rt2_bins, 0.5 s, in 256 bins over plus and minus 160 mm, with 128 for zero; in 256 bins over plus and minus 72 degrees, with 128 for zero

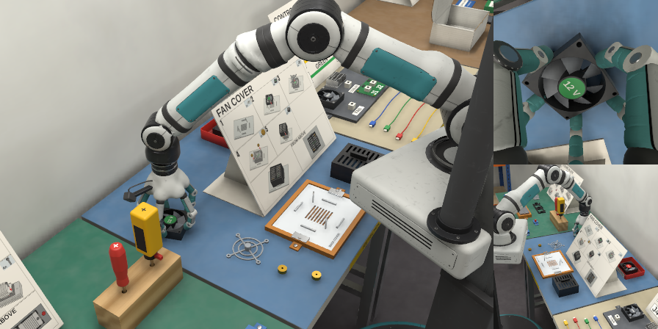R 500 464 27, 0 0 -100, 65 -76 0, 84, tips 0 -52 147, 44 -14 146, 28 40 147, -28 40 147, -45 -15 147. Base. Camera -422 884 922, 66 -46 -59, -58 -81 -1

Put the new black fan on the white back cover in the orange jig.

0 128 127 155 131 125 128 152 128 141 124 113 133 121 119 115 122 135 115 123 144 134 122 128 128 128
